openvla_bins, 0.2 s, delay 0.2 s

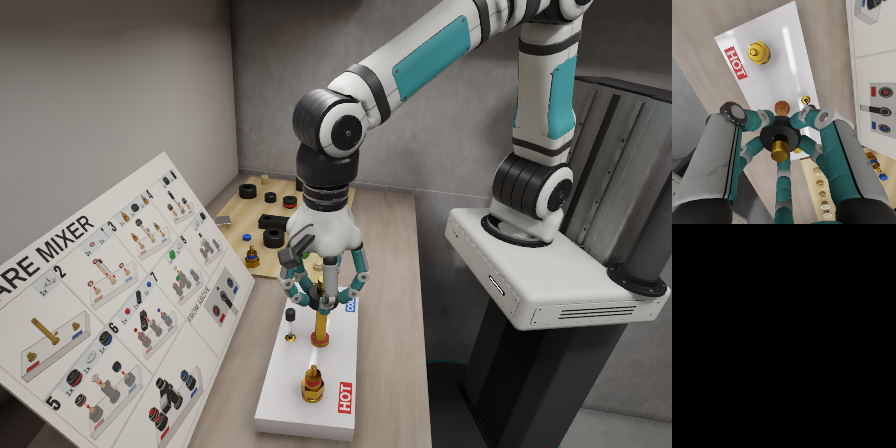R -23 101 586, -6 87 48, -22 -48 85, 42, tips 0 -32 146, 25 -9 146, 15 20 146, -18 24 146, -32 -10 147. Base. Camera 501, 7 -87 -48

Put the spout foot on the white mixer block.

128 143 136 128 128 128 44 128 128 128 128 128 128 128 128 128 128 128 128 128 128 128 128 128 128
